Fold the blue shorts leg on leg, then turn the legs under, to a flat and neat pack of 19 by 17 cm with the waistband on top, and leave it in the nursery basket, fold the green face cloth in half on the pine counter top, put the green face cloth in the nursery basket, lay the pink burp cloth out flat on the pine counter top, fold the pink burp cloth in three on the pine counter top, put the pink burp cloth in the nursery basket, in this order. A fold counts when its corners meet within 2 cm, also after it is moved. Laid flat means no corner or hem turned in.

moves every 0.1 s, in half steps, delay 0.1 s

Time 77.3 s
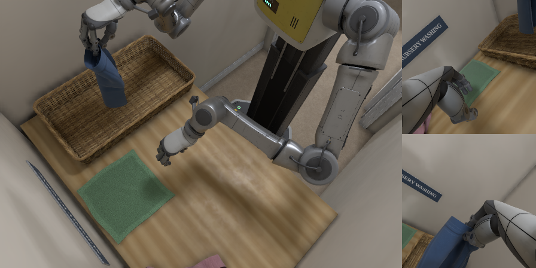C562 R435674407466591477424459449000t517543634i527556636m506557636r489552631e488710478 L491741356500600500590500544042t514478634i524420635m507420635r489419631e595699331

Rt505537481
Rt505537481
Rt505537481
Rt505537481
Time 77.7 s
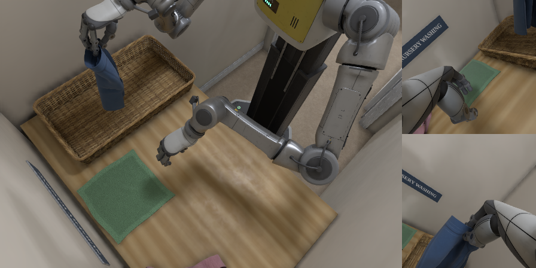C562 R435674407466591477424459449000t517543634i527556636m506557636r489552631e488710478 L491741356500600500590500544042t514478634i524420635m507420635r489419631e595699331

Rt505537481
Rt505537481
Rt505537481
Rt505537481
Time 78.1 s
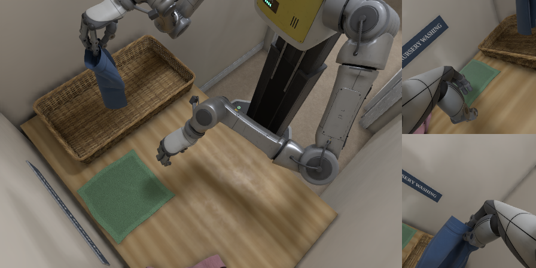C562 R435674407466591477424459449000t517543634i527556636m506557636r489552631e488710478 L491741356500600500590500544042t514478634i524420635m507420635r489419631e595699331

R503498503t505537481
R505504511500498500500t505537481
R505508519500496500500t505537481
R506512523501494498500t505537481
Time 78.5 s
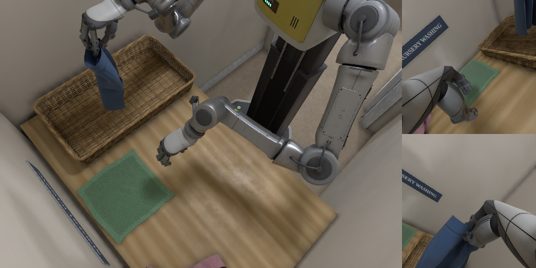C562 R435675408466591477425459449000t517543634i527556636m506557636r489552631e489710479 L491741356500600500590500544042t514478634i524420635m507420635r489419631e595699331

R505514526501494498500t505537481
R505516526500494500500t505537481
R505518526500492500500t505537481
R505518526501492498500t505537481
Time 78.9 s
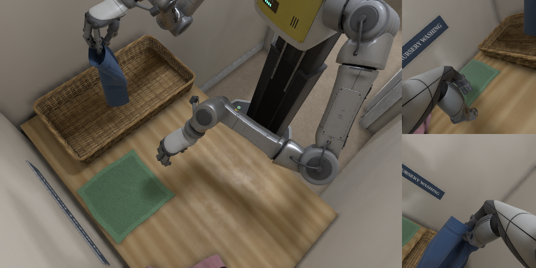C562 R436678413468592476427460445000t517543634i527556636m506557636r489552631e491713485 L491741356500600500590500544042t514478634i524420635m507420635r489419631e595699331

R503520526501492498500t505537481
R503520524501494498500t505537481
R502522522499494498500t505537481
R501524520500494500500t505537481
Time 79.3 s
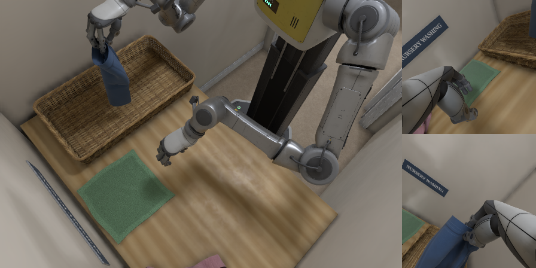C562 R436683418470592475429461441000t517543634i527556636m506557636r489552631e493715492 L491741356500600500590500544042t514478634i524420635m507420635r489419631e595699331

R501526518502494499500t505537481
R500524516502494499500t505537481
R499524513499494498500t505537481
R501526510t505537481
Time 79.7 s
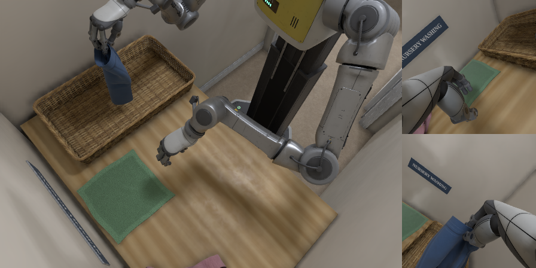C562 R436689422472593475432462437000t517543634i527556636m506557636r489552631e496718498 L491741356500600500590500544042t514478634i524420635m507420635r489419631e595699331

R500528506500498500500t505537481
R501530502t505537481
R498528499t505537481
R494530493t505537481
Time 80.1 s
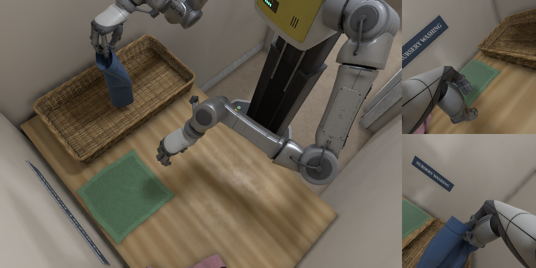C562 R435695423473593474433462436000t517543634i527556636m506557636r489552631e500720502 L491741356500600500590500544042t514478634i524420635m507420635r489419631e595699331

R489532489t505537481
R485532483t505537481
R482530480t505537481
R480530481t505537481
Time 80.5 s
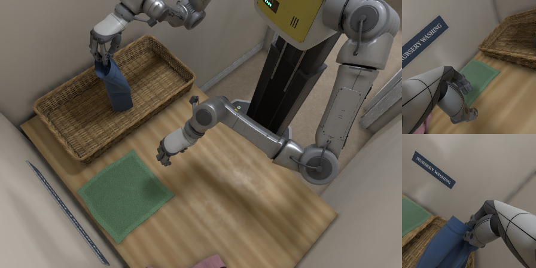C562 R433702420473593474433463436000t517543634i527556636m506557636r489552631e503721502 L491741356500600500590500544042t514478634i524420635m507420635r489419631e595699331

R480528481t505537481
R480526481t505537481
R480522481t505537481
R480522481t505537481
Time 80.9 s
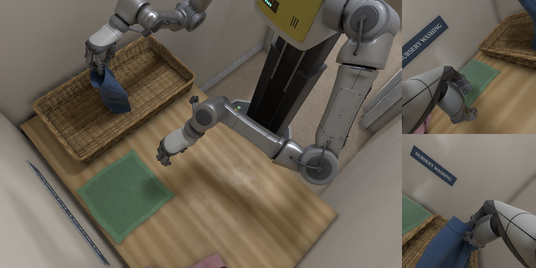C562 R428709416473593474433463436000t517543634i527556636m506557636r489552631e504722500 L491741356500600500590500544042t514478634i524420635m507420635r489419631e595699331

R480522479t505537481
R479520477t505537481
R479518477t505537481
R478516479t505537481
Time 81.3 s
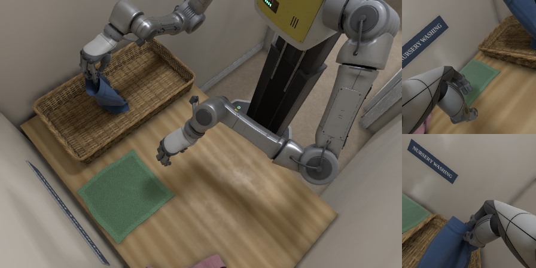C562 R423714411473593474433463436000t517543634i527556636m506557636r489552631e503721497 L491741356500600500590500544042t514478634i524420635m507420635r489419631e595699331

R478516479t505537481
R478516479t505537481
R477514477t505537481
R478514479t505537481
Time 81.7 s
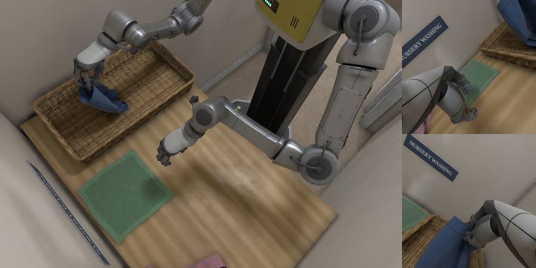C562 R418718406473593474433463436000t517543634i527556636m506557636r489552631e501720493 L491741356500600500590500544042t514478634i524420635m507420635r489419631e595699331

R480514481t505537481
R480512481t505537481
R480512481t505537481
R482510480t505537481
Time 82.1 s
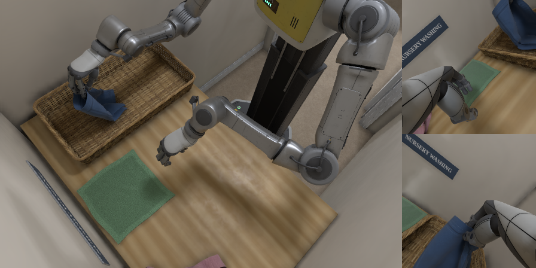C562 R413722401473593474433463436000t517543634i527556636m506557636r489552631e498718489 L491741356500600500590500544042t514478634i524420635m507420635r489419631e595699331

R483508482t505537481
R483508482t505537481
R483506484t505537481
R483506484t505537481
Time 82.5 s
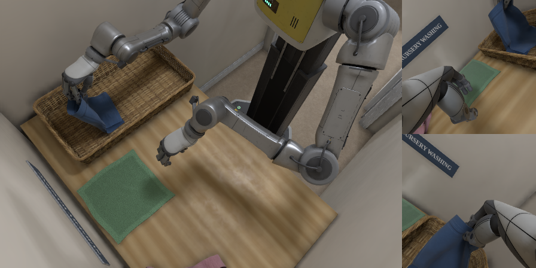C562 R408724397473593474433463436000t517543634i527556636m506557636r489552631e496717485 L491741356500600500590500544042t514478634i524420635m507420635r489419631e595699331

R484506486t505537481
R486504485t505537481
R488504487t505537481
R489504489t505537481
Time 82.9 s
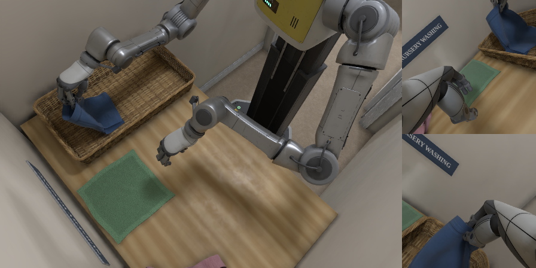C562 R404726393473593474433463436000t517543634i527556636m506557636r489552631e494715482 L491741356500600500590500544042t514478634i524420635m507420635r489419631e595699331

R489502491t505537481
R494500493t505537481
Rt505537481
Rt505537481
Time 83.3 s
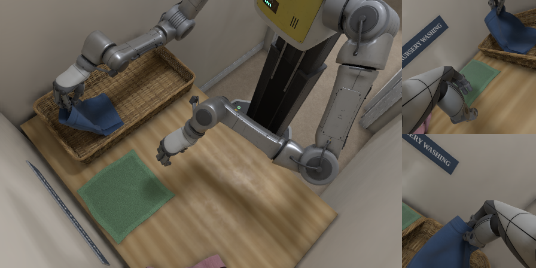C562 R402727391473593474433463436000t517543634i527556636m506557636r489552631e492713479 L491741356500600500590500544042t514478634i524420635m507420635r489419631e595699331

Rt505537481
Rt505537481
Rt505537481
Rt505537481
Rt505537481
R502496501t505537481
Rt505537481
R500498500t505537481
R495498495t505537481
R491498490t505537481
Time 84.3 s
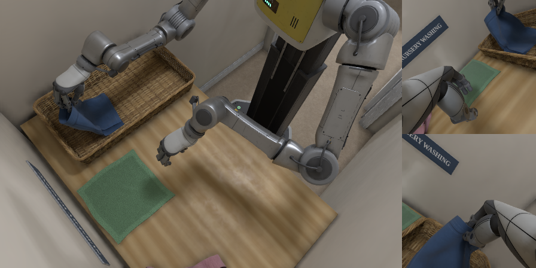C562 R402727391473593474433462436000t517543634i527556636m506557636r489552631e492713479 L491741356500600500590500544042t514478634i524420635m507420635r489419631e595699331

R489500489t505537481
R488500487t505537481
R488500487t505537481
R486500485t505537481
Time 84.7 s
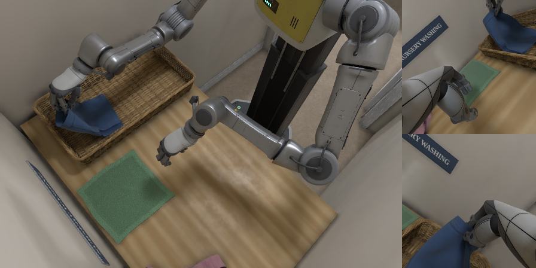C562 R399728388473593474433463436000t517543634i527556636m506557636r489552631e490711477 L491741356500600500590500544042t514478634i524420635m507420635r489419631e595699331

R483500484t505537481
R483500484t505537481
R486500485t505537481
R486500485t505537481
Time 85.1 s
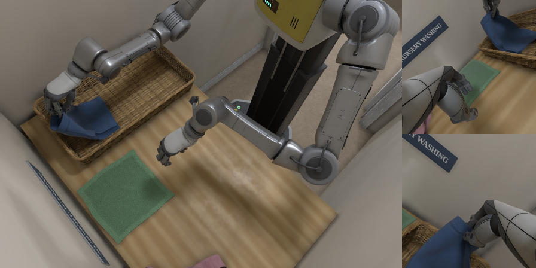C562 R395728385473593474433463436000t517543634i527556636m506557636r489552631e488708473 L491741356500600500590500544042t514478634i524420635m507420635r489419631e595699331

R486500485t505537481
R486500487t505537481
R486500487t505537481
R489498489t505537481
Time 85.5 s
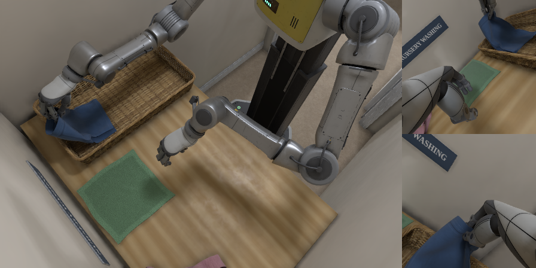C562 R392729381473593474433463436000t517543634i527556636m506557636r489552631e486705469 L491741356500600500590500544042t514478634i524420635m507420635r489419631e595699331

R492498492t505537481
R495498495t505537481
Rt505537481
Rt505537481
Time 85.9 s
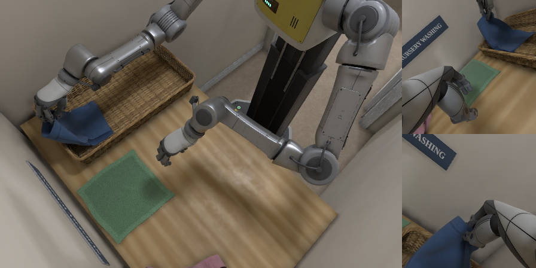C562 R389729379473593474433462436000t517543634i527556636m506557636r489552631e484703467 L491741356500600500590500544042t514478634i524420635m507420635r489419631e595699331

Rt505537481
Rt505537481
Rt505537481
R505498503t505537481
R508500506t505537481
R513502509500502500500t505537481
R514502513t505537481
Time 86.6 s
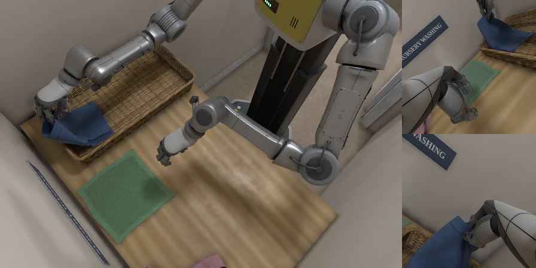C562 R390730379473593474433462436000t517543634i527556636m506557636r489552631e485704467 L491741356500600500590500544042t514478634i524420635m507420635r489419631e595699331

R516502512500502500500t505537481
R518504512500502500500t505537481
R518504512t505537481
R518506514500502500500t505537481
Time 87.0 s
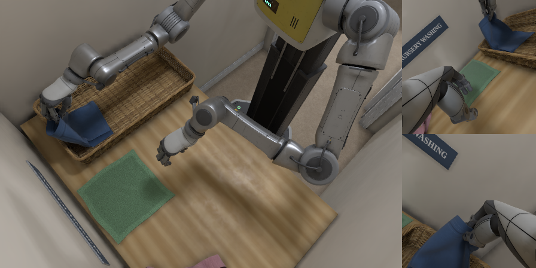C562 R393731381473593474432462437000t517543634i527556636m506557636r489552631e487707469 L491741356500600500590500544042t514478634i524420635m507420635r489419631e595699331

R521506515498504501500t505537481
R521506515t505537481
R521508517501502502500t505537481
R521508515501502502500t505537481e513514515
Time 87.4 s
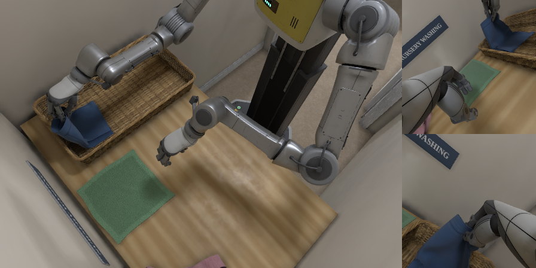C562 R397733384472592474431462439000t517543634i527556636m506557636r489552631e491711472 L491741356500600500590500544042t514478634i524420635m507420635r489419631e595699331

R521510517498504501500t505537481e510512520
R521510517t505537481e508512523
R523514516499502502500t505537481e514512519
R525512514499502502500t505537481e518514514
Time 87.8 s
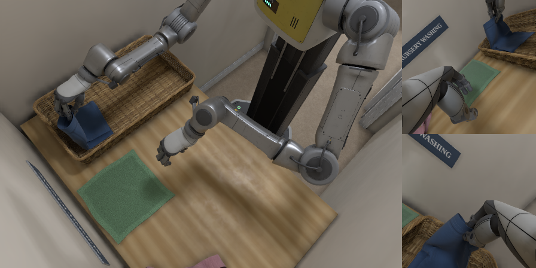C562 R401735388470592474430461440000t517543634i527556636m506557636r489552631e494714476 L491741356500600500590500544042t514478634i524420635m507420635r489419631e595699331

R525514514499502502500t505537481
R525514516499504502500t505537481
R523516516499504502500t505537481e514512521
R523516516499502502500t505537481e508510529
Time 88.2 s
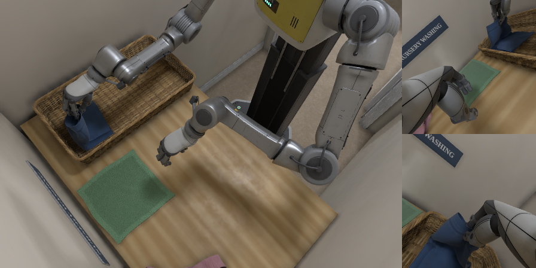C562 R405738391468591474430459442000t517543634i527556636m506557636r489552631e500718480 L491741356500600500590500544042t514478634i524420635m507420635r489419631e595699331

R521518517497502503500t505537481e514512521
R523520516497502503500t505537481
R523518514497502503500t505537481
R523518514t505537481e515510517
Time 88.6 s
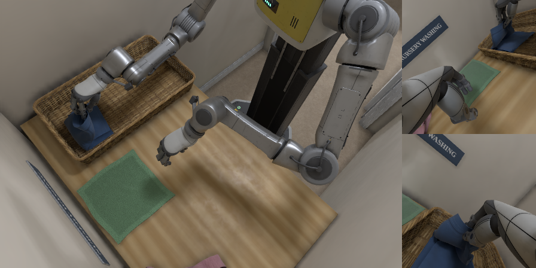C562 R410742394466590473430456444000t517543634i527556636m506557636r489552631e504721485 L491741356500600500590500544042t514478634i524420635m507420635r489419631e595699331

R520518513499502502500t505537481e508506523
R518520514499502502500t505537481e513508515
R518520514497502503500t505537481e519508509
R518520514t505537481e517508510
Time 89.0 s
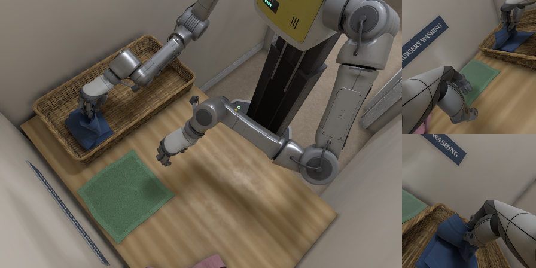C562 R414747396464589472430454446000t517543634i527556636m506557636r489552631e508723489 L491741356500600500590500544042t514478634i524420635m507420635r489419631e595699331

R518518512499500502500t505537481e513506511
R518520512499500502500t505537481e513506511
R515520510t505537481e515506508
R515520510499502502500t505537481e518506503
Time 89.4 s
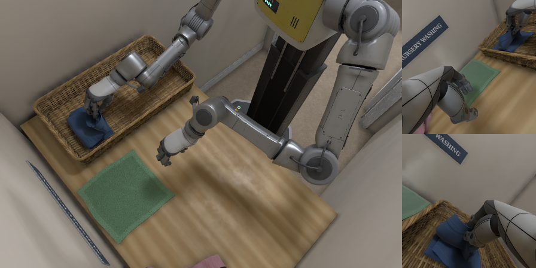C562 R417751399462588471430452447000t517543634i527556636m506557636r489552631e512725492 L491741356500600500590500544042t514478634i524420635m507420635r489419631e595699331

R515520508497502503500t505537481e519506501
R515518508t505537481e515506502
R513518509t505537481e510504506
R511516509499500502500t505537481e507504504
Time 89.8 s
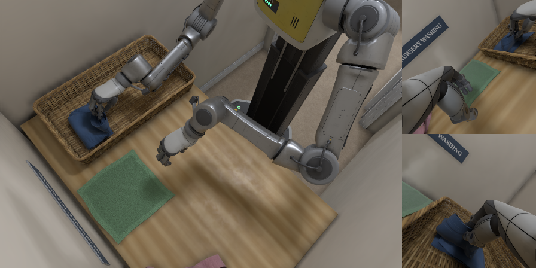C562 R420756401460587470431450448000t517543634i527556636m506557636r489552631e516727494 L491741356500600500590500544042t514478634i524420635m507420635r489419631e595699331

R508516508t505537481e509502502
R510516507t505537481e510504499
R510514506498500501500t505537481e513504494
R508512506t505537481e512504492
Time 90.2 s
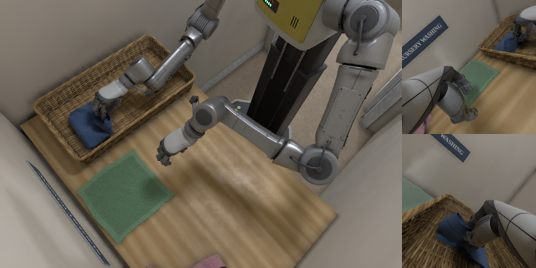C562 R422760402460586470431449448000t517543634i527556636m506557636r489552631e518728495 L491741356500600500590500544042t514478634i524420635m507420635r489419631e595699331

R505508505t505537481e509502493
Rt505537481e503500495
R502500501t505537481
Rt505537481
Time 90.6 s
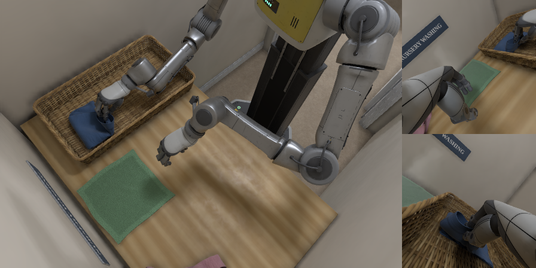C562 R423762403459586469431449448000t517543634i527556636m506557636r489552631e520728495 L491741356500600500590500544042t514478634i524420635m507420635r489419631e595699331

Rt505537481
Rt505537481
R503498503499500502500t505537481
R504502505t505537481
R506504507496500501500t505537481
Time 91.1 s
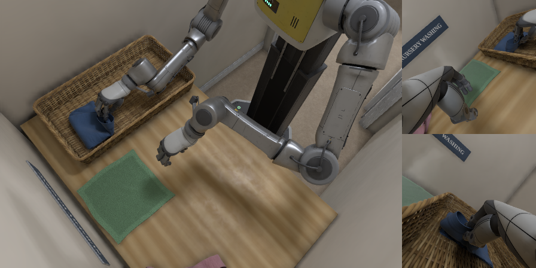C562 R423762403459585469432448449000t517543634i527556636m506558636r489552631e521728494 L491741356500600500590500544042t514478634i524420635m507420635r489419631e595699331

R508506506496498499500t505537481
R508508508496498499500t505537481
R507508509496498499500t505537481m500486493
R506506507494498502500t505536481
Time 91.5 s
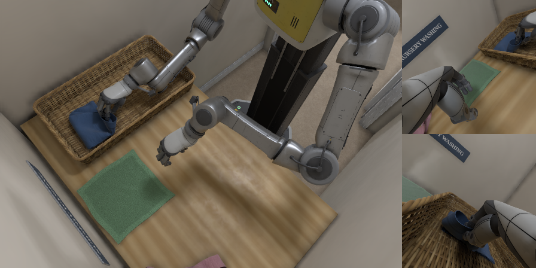C562 R424764404459585466432447449000t517543634i527556636m506558636r489552631e523729495 L491741356500600500590500544042t514478634i524420635m507420635r489419631e595699331

R506506507496498501500t505537481
Rt505537481
Rt505537481
Rt505537481
Rt505537481
Rt505537481
Rt504530485i493480491m498490494r499503501
Rt500510495i497496497m498501497r499509501
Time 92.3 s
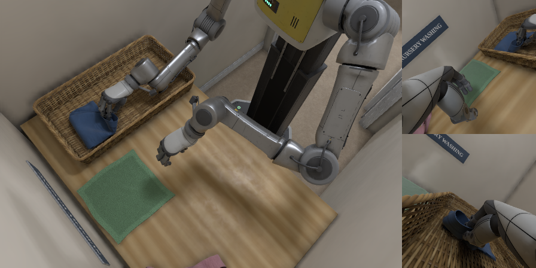C562 R425765405459584464433446450000t517543634i527556636m508558637r489552631e524729496 L491741356500600500590500544042t514478634i524420635m507420635r489419631e595699331

Rt498491499i498511499m499513499r500513500
Rt497485500i498516500m500513499r500516500
Rt497483501i498515499m500512500
Rt498491501i499508499m500504500r500507500
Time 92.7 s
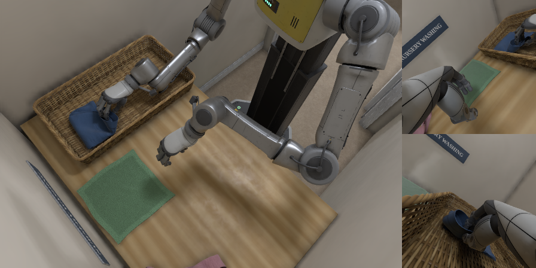C562 R425765405459584464433446450014t516537633i526566636m507569635r489565631e524729496 L491741356500600500590500544042t514478634i524420635m507420635r489419631e595699331

Rt500498500i499501499
Rt500501500
Rr500501500
Rt500503500r500499500
R505498503t501509498i500497499m500498499r500496500
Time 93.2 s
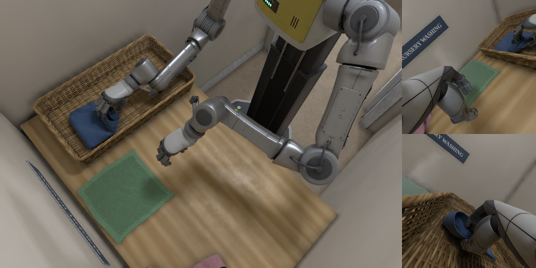C562 R425765405459584464433446450028t515529634i524573635m507573635r489573631e524729496 L491741356500600500590500544042t514478634i524420635m507420635r489419631e595699331

R508498506t501515496i500494498m500496498
R511498509t501513497i500494499m500496499
R513498511t500506499i500497500
R513498511t499500501r500498500
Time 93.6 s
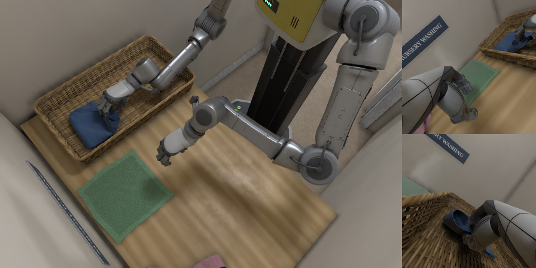C562 R426765406460584464433446450009t518543631i524567634m507569634r489569631e525730497 L491741356500600500590500544042t514478634i524420635m507420635r489419631e595699331

R515498510t498497502i500501501r500497500
R516498512t499496502m500499501r500497500
R516498512t499496501r500497500
R516498514
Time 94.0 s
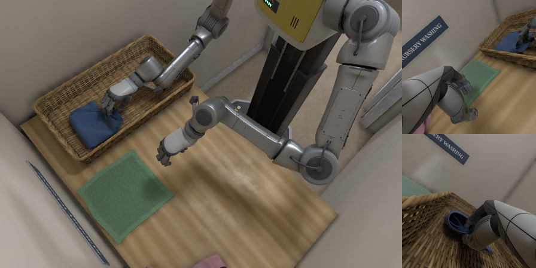C562 R429765408459584464433446450013t517539633i524568635m507568635r489566631e528730500 L491741356500600500590500544042t514478634i524420635m507420635r489419631e595699331

R519498516m500499500r500498500
R519496516499500498500t499499500
R521496515e501498525
R521494515501500498500t499494501i500502501m500504501r500508500e497498528
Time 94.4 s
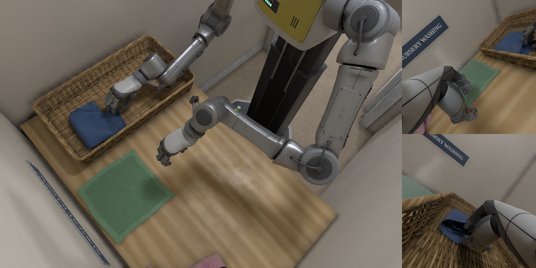C562 R433765411460584463432446450014t516537633i524568635m507567635r489563631e531731503 L491741356500600500590500544042t514478634i524420635m507420635r489419631e595699331

R519494516503500497500t499493501i500504501m500505501r500509500e497498526
R516492514503500495500e494496524
R518492514503500495500m500502500r500503500
R516490514503500495500
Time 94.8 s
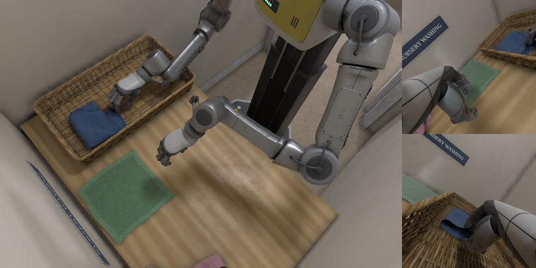C562 R437764414462586465431449449025t515530634i525572636m507572636r489572632e531730509 L491740356500600500590500544042t514478634i524420635m507420635r489419631e595699331

R516488512505498496500t500499500
R513486511505498496500
R513486511505500495500
R513484509503500495500
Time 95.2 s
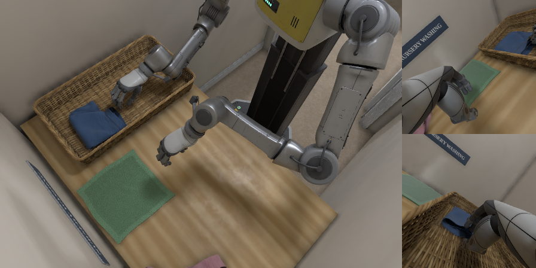C562 R440762417465588468430453447026t515529634i525572636m507572636r489573632e529729514 L491741356500600500590500544042t514478634i524420635m507420635r489419631e595699331

R511482509505500495500
R510482507505500495500
R508482506505500495500
R508482506505498495500
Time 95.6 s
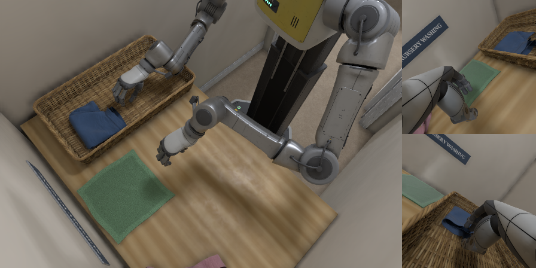C562 R442758419468590471428457446026t515529634i525572636m507572636r489573632e527728518 L491741356500600500590500544042t514478634i524420635m507420635r489419631e595699331

R508482506505498495500
R505484505505500496500
R505484503503500497500
R505490503
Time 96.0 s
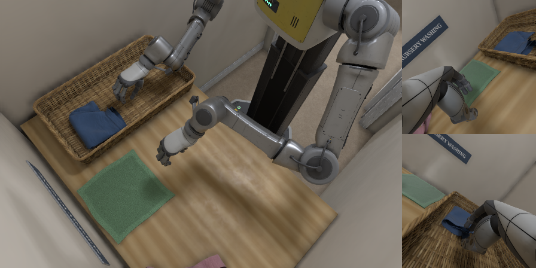C562 R443755420472592474427461444026t515529634i525572636m507572636r489573632e523726521 L491741356500600500590500544042t514478634i524420635m507420635r489419631e595699331

hold
R502498501
hold
Rt500501500i500498500m500499500r500499500
R498498499501500498500t501504500i500495500m500495500r500495500
R493498498503500497500t501505500i500494500m500494500r500495500
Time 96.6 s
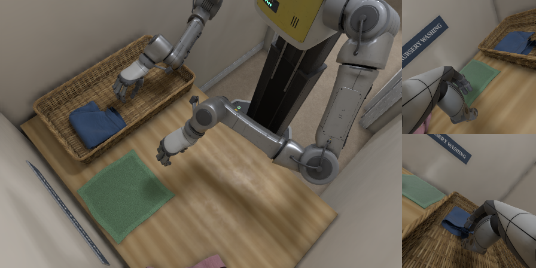C562 R443754420472592474427462443026t515529634i525571636m507572636r489573632e522726522 L491741356500600500590500544042t514478634i524420635m507420635r489419631e595699331

R489498497505500496500t501505500i500494500m500494500r500494500
R488498495505500496500t501504500
R486496494505500495500t500505499i500496499m500498499
R484496494507500494500t500499500i500500499m500499500
